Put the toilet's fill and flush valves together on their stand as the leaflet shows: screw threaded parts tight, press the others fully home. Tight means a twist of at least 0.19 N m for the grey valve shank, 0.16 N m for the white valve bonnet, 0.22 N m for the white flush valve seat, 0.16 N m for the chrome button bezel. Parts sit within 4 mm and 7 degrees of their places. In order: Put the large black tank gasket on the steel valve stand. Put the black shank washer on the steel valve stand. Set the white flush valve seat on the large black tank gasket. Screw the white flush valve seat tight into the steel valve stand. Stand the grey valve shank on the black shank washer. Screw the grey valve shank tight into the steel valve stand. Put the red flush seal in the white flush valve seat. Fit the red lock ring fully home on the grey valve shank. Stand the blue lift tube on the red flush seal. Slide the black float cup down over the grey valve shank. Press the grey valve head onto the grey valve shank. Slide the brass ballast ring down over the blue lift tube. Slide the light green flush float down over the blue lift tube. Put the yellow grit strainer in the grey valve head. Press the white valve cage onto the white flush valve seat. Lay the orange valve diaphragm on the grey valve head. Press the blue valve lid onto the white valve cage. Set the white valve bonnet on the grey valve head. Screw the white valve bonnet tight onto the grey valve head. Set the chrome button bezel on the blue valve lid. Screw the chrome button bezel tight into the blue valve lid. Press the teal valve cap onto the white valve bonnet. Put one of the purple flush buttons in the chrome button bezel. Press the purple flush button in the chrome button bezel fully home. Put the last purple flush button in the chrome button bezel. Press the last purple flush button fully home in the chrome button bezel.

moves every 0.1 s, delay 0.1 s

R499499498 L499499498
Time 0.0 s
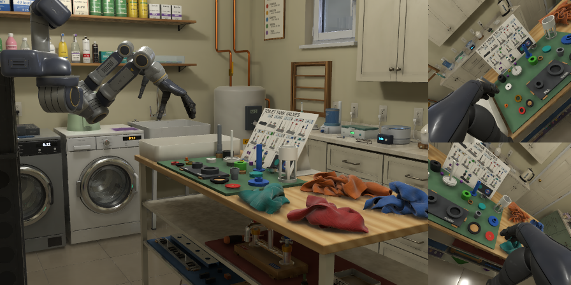C508 R465538682500600500595500531096t515488623i521606624m504606625r487607622l472604602e386532696 L432525788500600500405500469096t515512623i521394624m504394625r487393622l472396602e348522797

R499497498 L499497498
R499491499e500491500 L499490499e501492500
R499483499e500483500 L499482499e501483500
R499476498e502478500 L499476498e501478500
R499475498e503478500 L499475498e502477500
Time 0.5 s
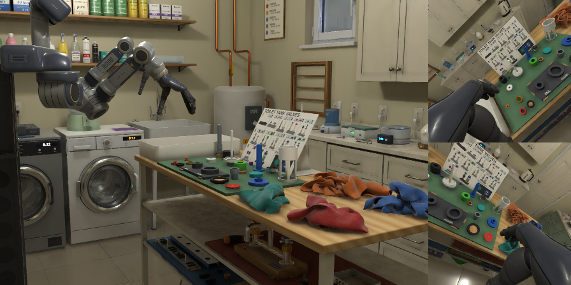C508 R465532682500600500595500531096t515488623i521606624m504606625r487607622l472604602e386528696 L432520788500600500405500469096t515512623i521394624m504394625r487393622l472396602e349518797

R500478498e501479500 L499477498e501479500
R500479499e500479500 L499478498e501479500
R499480499e500480500 L499479499e500480500
R499480499e500482500 L499480499e501481500
R499482498e500482500 L499482498e500482500
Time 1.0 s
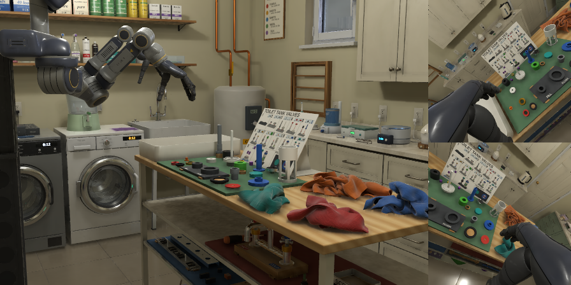C508 R465521682500600500595500531096t515488623i521606624m504606625r487607622l472604602e387516696 L432508788500600500405500469096t515512623i521394624m504394625r487393622l472396602e349506797

R499487498e499485499 L500486498e499486500
R499494498e499493499
hold
hold
hold
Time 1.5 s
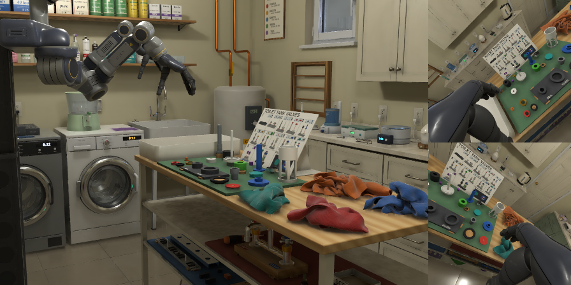C508 R465516682500600500595500531096t515488623i521606624m504606625r487607622l472604602e386511695 L432504788500600500405500469096t515512623i521394624m504394625r487393622l472396602e348500797

L499498498
hold
R500497497501500499500
R502494496501501498500
R506491495502502496500e506503499
R509486494503503494500e512506497
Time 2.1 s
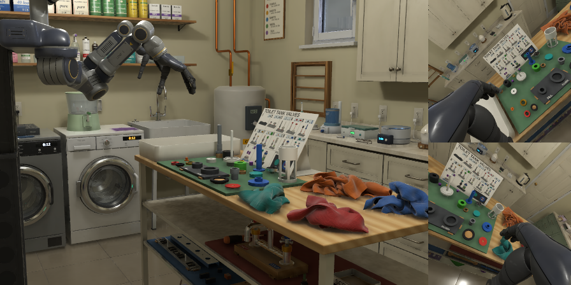C508 R466515681501600500595499531096t515488623i521606624m504606625r487607622l472604602e387510696 L432503788500600500405500469096t515512623i521394624m504394625r487393622l472396602e349500797

R511481491503503492500e516507496
R512477489504503490500e519507495
R513473488504504488500e522509493
R513469488504504486500e524510491
R512465488504504484500e526510489
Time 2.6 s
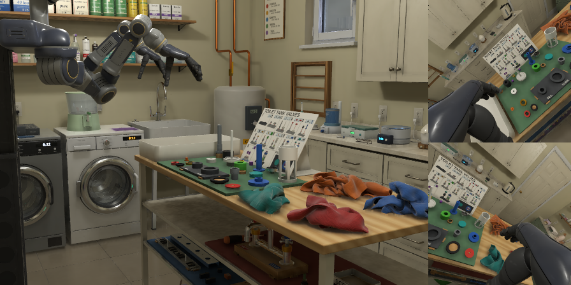C508 R473504677518598506595481524096t515488623i521606624m504606625r487607622l472604602e396514693 L432503788500600500405500469096t515512623i521394624m504394625r487393622l472396602e349500797

R510463487504503483500e528511487
R508461488503502482500e531512483
R505461490502501482500e533513480
R501463494500499481500e533514476
R497465498499497481500e532514474
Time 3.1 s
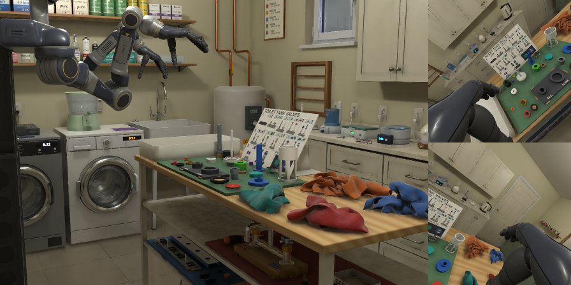C508 R479484672548587509585451518096t515488623i521606624m504606625r487607622l472604602e412520685 L432503788500600500405500469096t515512623i521394624m504394625r487393622l472396602e348500797

R494469502497496482500e532514470
R491476506495494483500e531515466
R489485511492492485500e528515464
R487494515491491487500e526515460
R487501517491491489500e525513456
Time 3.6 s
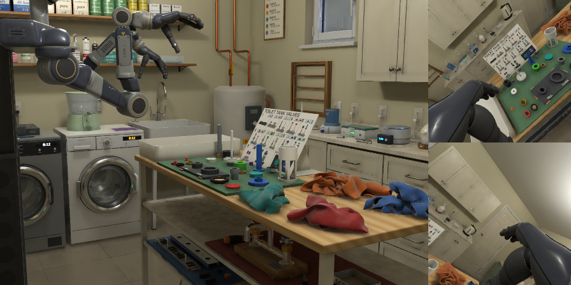C508 R477468675573568508563428531096t515488623i521606624m504606625r487607622l472604602e428527668 L432503788500600500405500469096t515512623i521394624m504394625r487393622l472396602e348500797

R488504517493491491500e524508454
R491503514497492493500e524502452
R494500510501493495500e524495450
R497502507504493498500e521491448
R499507506505494500500e516490447
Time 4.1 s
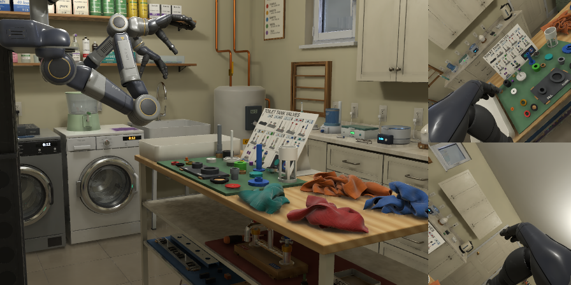C508 R472469684582556513545424546096t515488623i521606624m504606625r487607622l472604602e442529643 L432503788500600499405500469096t515512623i521394624m504394625r487393622l472396602e348500797

R501516505503495503500e512489446
R502525502502495507500e507489446
R504532498502497510500e502490448
R505537495501498512500e498489449
R505541491501499514500e494489450
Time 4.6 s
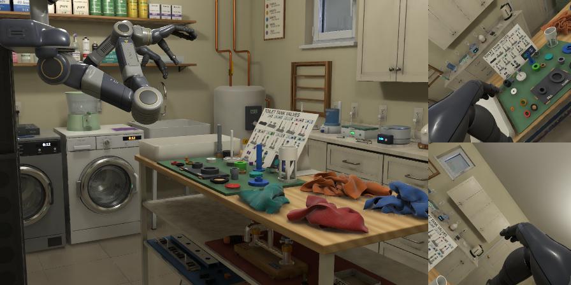C508 R473480687575562522548425546096t515488623i521606624m504606625r487607622l472604602e447523615 L432503788500600500405500469096t515512623i521394624m504394625r487393622l472396602e348500797

R505544487501501516500e491490454
R504545483502503517500e488490458
R503544480502505517500e487490461
R501542479502505516500e485490465
R499539479502506516500e486491470
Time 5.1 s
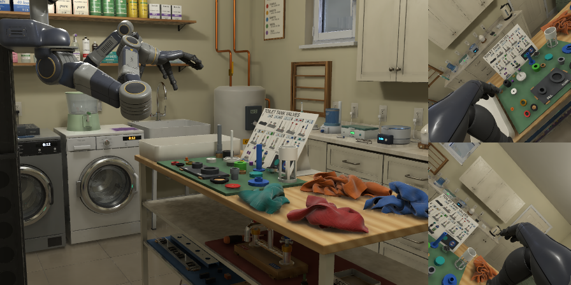C508 R475505680555580522569441542096t515488623i521606624m504606625r487607622l472604602e442518590 L432503788500600500405500469096t515512623i521394624m504394625r487393622l472396602e348500797

R498535479502507515500e487492474
R497531480502507514500e488493479
R497527481502506512500e487495481
R496522484502505510500e489494486
R496517487501505508500e493495490
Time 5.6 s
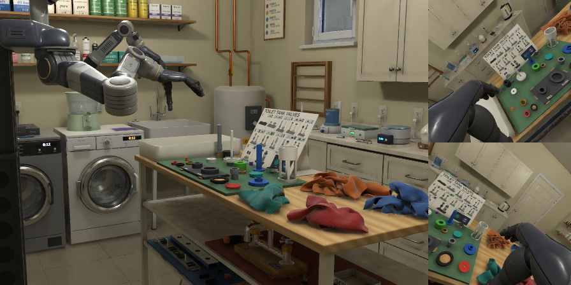C508 R474525670535592520587461530096t515488623i521606624m504606625r487607622l472604602e434514576 L432503788500600500405500469096t515512623i521394624m504394625r487393622l472396602e348500797

R497512490501504506500e495496494
R498507494e496498496
hold
R499500499500500500500
hold
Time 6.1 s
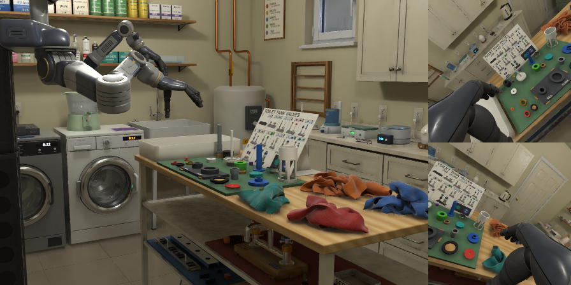C508 R473531666527594520592468525096t515488623i521606624m504606625r487607622l472604602e431513572 L432503788500600500405500469096t515512623i521394624m504394625r487393622l472396602e348500797

hold
hold
hold
R498499499
R498498499
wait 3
R499500499
R499501496498499501500e499503500
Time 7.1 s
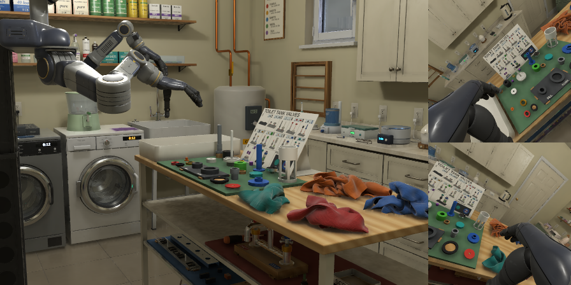C508 R473530666527594520592468525096t515488623i521606624m504606625r487607622l472604602e431513572 L432503788500600500405500469096t515512623i521394624m504394625r487393622l472396602e348500797

R500504492495498503500e498508500
R502507486493497506500e496512502
R501510482491495508500e493519501
R499511480490491509500e491522502
R497511480490489510500e491524502
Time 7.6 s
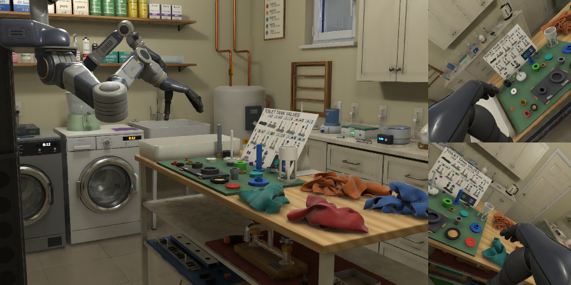C508 R473534659517598510592481534096t515488623i521606624m504606625r487607622l472604602e429518572 L432503788500600500405500469096t515512623i521394624m504394625r487393622l472396602e348500797

R495510481492488510500e492521504
R494508485494488508500e492519503
R494506489496489506500e494514503
R496503493498493504500e497508503
hold
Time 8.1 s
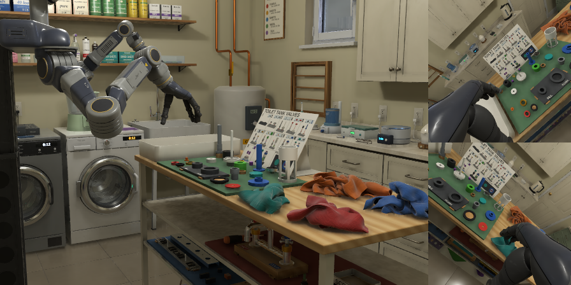C508 R470539651501600500584499554096t515488623i521606624m504606625r487607622l472604602e424529574 L432503788500600500405500469096t515512623i521394624m504394625r487393622l472396602e348500797

R499500499
hold
hold
hold
B504502502
B513505505
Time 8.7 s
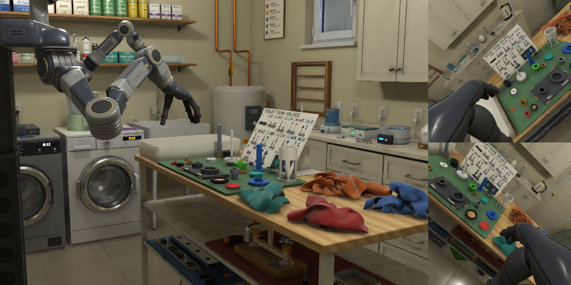C508 R470539650500600500584500555096t515488623i521606624m504606625r487607622l472604602e424530574 L432503788500600500405500469096t515512623i521394624m504394625r487393622l472396602e348500797

B523509509
R502501503 B533512512
B540516515
B546519518
B550520520
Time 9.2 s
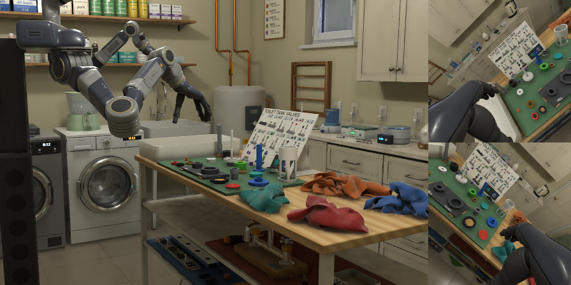C508 R481539664500600500582500558096t515488623i521606624m504606625r487607622l472604602e438530586 L439503800500600500406500465096t515512623i521394624m504394625r487393622l472396602e355500807

B553521521
B553521520
B551520520
B548519519
B543517516
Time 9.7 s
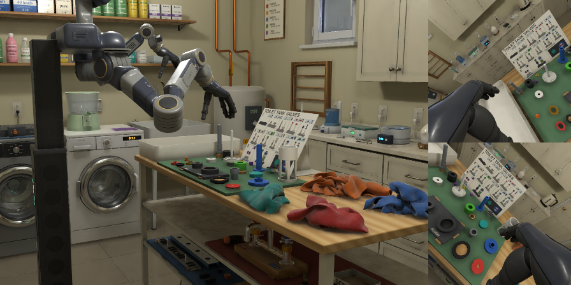C508 R504539695500600500577500564096t515488623i521606624m504606625r487607622l472604602e467530614 L451503828500600500409500458096t515512623i521394624m504394625r487393622l472396602e367500827

B535514513
B526510511
B517507507
B508503503
hold
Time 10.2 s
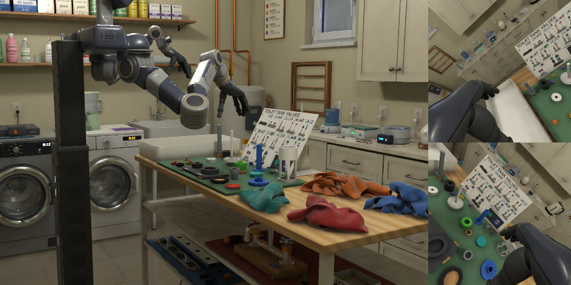C508 R517539715500600500574500567096t515488623i521606624m504606625r487607622l472604602e483530632 L458504845500600499411499454096t515512623i521394624m504394625r487393622l472396602e373500840

hold
hold
hold
hold
hold
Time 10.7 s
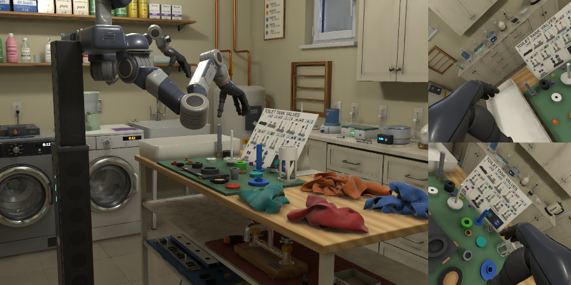C508 R517539715500600500574500568096t515488623i521606624m504606625r487607622l472604602e484530632 L457503844500600500411500454096t515512623i521394624m504394625r487393622l472396602e374500840

R499499499
hold
hold
hold
Lr500501500
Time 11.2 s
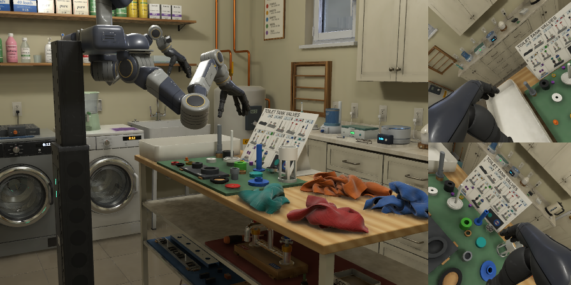C508 R517539715500600500574500568096t515488623i521606624m504606625r487607622l472604602e484530632 L457503845500600500411500454096t515512623i521394624m504394625r487393622l472396602e374500840

Li501500500m501500500r500518501l500505503
Li502500500r500547490l503533506
Li502500500m502500500r502563461l507560489
Lr503545449l507558460
Lr502520460l502531454
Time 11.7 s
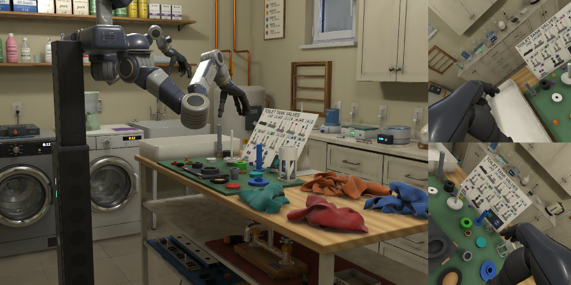C508 R517539715500600500574500568096t515488623i521606624m504606625r487607622l472604602e484530632 L458503845500600500411500454096t515512623i523395624m505394625r488441610l476430608e374500840

Li501500500r501503483l501506469
Ll501499491
Lr500499495l501499496
Ri499500500m500495500r500499500
Ri497500500m500471496r500482501l500495503 Ll500500498
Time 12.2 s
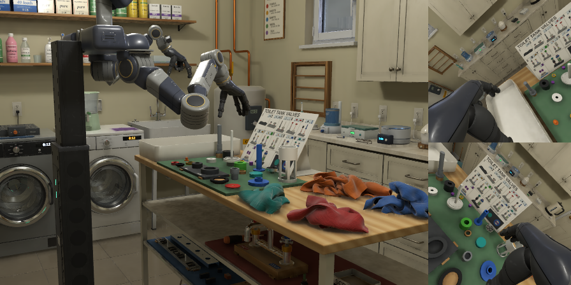C508 R517539715500600500574500568096t515488623i521606624m504606625r487607622l472604602e484530632 L458503845500600500411500454096t515512623i524395624m506394625r490461570l479461562e374500840

Ri495500500m501446477r501452490l503467506
Ri495500500m502447460r502437461l507440489
Rm502468455r502455449l507442460
Rl502469454
Rm500499489r501498480l501494469
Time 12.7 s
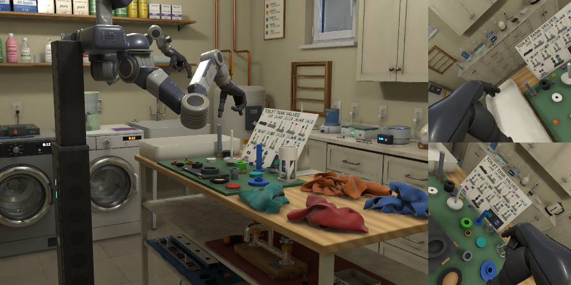C508 R517539715500600500574500567072t515488623i515605624m506546587r489542587l478545592e484530632 L458503845500600500411500454096t515512623i524395624m506394625r490460566l479461560e374500840

Rm500499496l501501491
Rr500500495l501501496
Rr500500498l501500498
hold
Rl500500499
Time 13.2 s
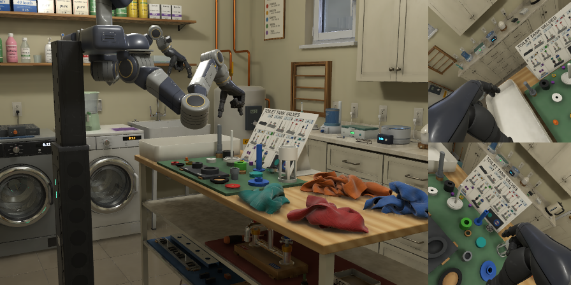C508 R517539715500600500574500568071t515488623i515605624m506543574r490540566l479539560e484530632 L458503845500600500411500454096t515512623i524395624m506394625r490460566l479461560e374500840

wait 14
R494516497500504500500t500502501i500498501 L500508486500507500500t500498501i500504501m500502500
R489534495500509500500 L501519472500516500500t500489501i500514501m500511500
R487543495500513500500 L501529466500523500500t500489501i500515501m500512500
R487545495500516500500e472529500 L501535465500528500500t500487501i500511500m500512500
R487544496500517500500e471527502 L501539466500532500500t500494500m500505500
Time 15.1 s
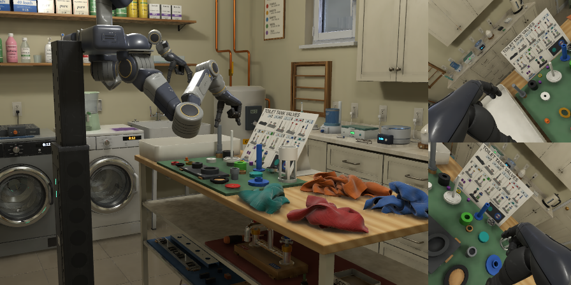C508 R514551714500600500581500558069t515489624i515604624m506543574r490540566l479539560e476539632 L458511835500600500404500473084t515503624i524407626m506403625r490460566l479461560e373508839

R488543496500518499500e471526505 L501539469500534500500t500495500i500503500m500505500
R490543496499518499500e471524506 L502537471500535500500t500499500i500499500m500501500
R491543496499517500500e472521507 L502536473500535500500t500488500i499506500m500506500r500500499l500499499
R491546496500516500500e472518506 L501535475500535500500t500497500i500501500m500503500l500499500
R492548496500515500500e475514504 L501535475499535500500t500488500i500506500m500506500r500500499l500500499
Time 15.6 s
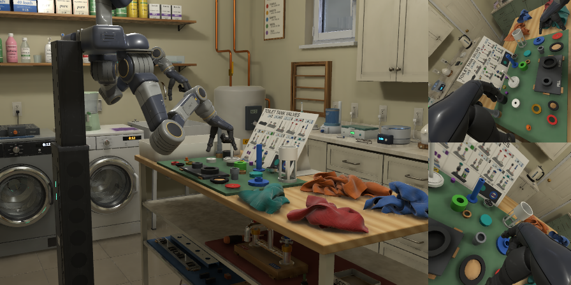C508 R508575712500600500596500529068t515490624i515603624m506543574r490540566l479539560e460552634 L459532819499600500407499535069t515495625i524412626m506410625r490460566l479461560e374525834

R495542498500511500500e483508502 L501535476499535500500t500504500i500498500m501500500r500500501l500500501
R497532499500506500500 L501535477500535500500m500499500r500500501
R498518499 L501535478500535499500m500498500
L500536478500535499500e518507496
L500538478500534500500e519505497
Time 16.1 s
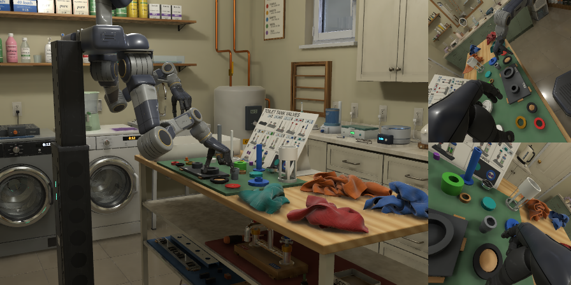C508 R505595711500600500599500512068t515490624i515603624m506543574r490540566l479539560e451556635 L460551807500600500448500585066t515493625i523413626m506413625r490460566l478461560e382534830

L501540478500534500500e523505495
L501543479500534500500e525506493
R500500499 L501546480500534499500e525506493
L500549483500531499500e524507492
L500548487501526499500e522506491
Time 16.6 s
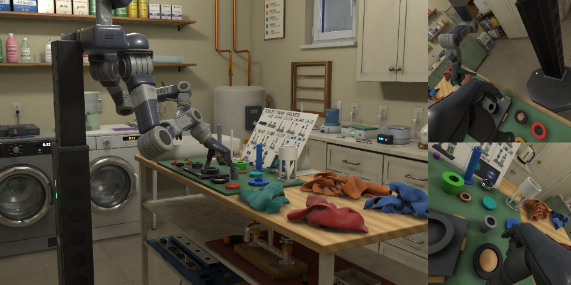C508 R506595711500600500599500512068t515490624i515603624m506543574r490540566l479539560e451556635 L461575795500600499510501599067t515494625i523413626m506413625r490460567l478461560e394537827

L500542492501518500500
L499532496500510500500
L499518498500504499500
L499505499500501499500
hold
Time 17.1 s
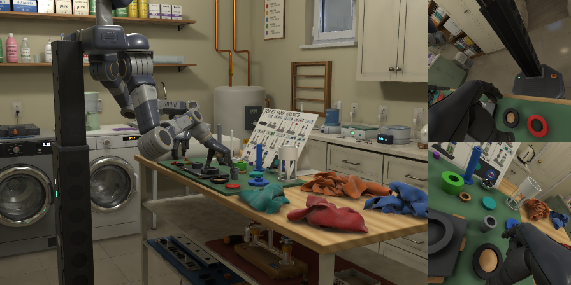C508 R506595711500600500599500512068t515490624i515603624m506543574r490540566l479539560e451556635 L461594791500600500539500592067t515494625i523413626m506413625r490460567l478461560e400541823

L499499500500500500500
R499502499t500506501i500496501
R499511499i500495501
R499520500i500494501
R499519500t500503500i500496500
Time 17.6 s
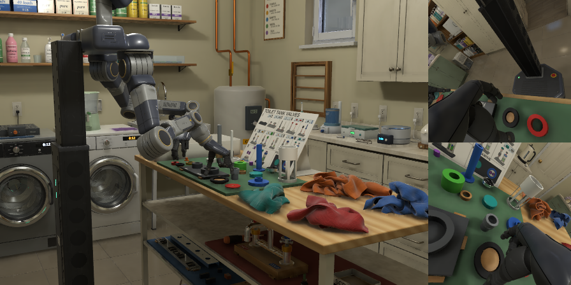C508 R506598711500600500599500512062t515494624i515599626m506543574r490540566l479539560e451556634 L461595791500600500539500592067t515494625i523413626m506413625r490460567l478461560e400541823

R499513500
hold
R499501499t499500500i500496500r500500499
Rt500511502i500487501m500500498r500500497l500500498
Rt500501500i500501500m500501500r500501500l501500500
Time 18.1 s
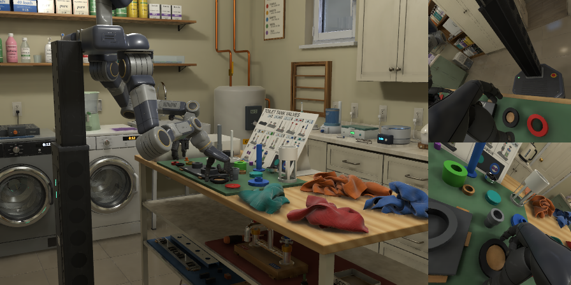C508 R506603711500600500599500512056t515497625i515593626m506543574r490540566l479539559e450556634 L461595791500600500539500592067t515494625i523413626m506413625r490460567l478461560e400541823

Rt500500499i500499500m500500501r500500501l500500501
Rt500496499i500499499m500500501r500500501l500500501
Rt500502501i500492500m500500498r500500498l500500498
Rt500507501i500491500m500500497r500500497
Rt500502499i500501500m500500501r500500501l500500501
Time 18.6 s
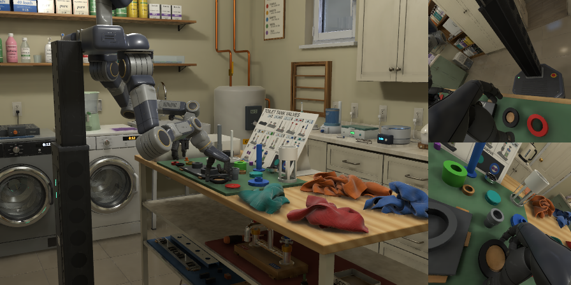C508 R506603711500600500599500512052t515499625i515588626m506544573r490540565l479539558e450556634 L461595791500600500539500592067t515494625i523413626m506413625r490460567l478461560e400541823

Rt500496499i500499500r500500502l500500502
Rt500499500i500495500m500500501r500500501l500500501
Rt500505501i500490500m500500497r500500497l501500497
hold
Rt500506501i501491500m500500497r500500497l501501497
